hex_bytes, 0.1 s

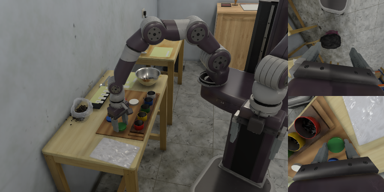R -141 719 839, 0 100 0, -64 0 -77, 52. L 279 475 456, 0 100 0, 77 0 -63, 94. Base. Camera 755, -2 55 83, 100 4 0

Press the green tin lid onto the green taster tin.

7FD77C73D7FB7FC8A58D1800800800800800800000800800800
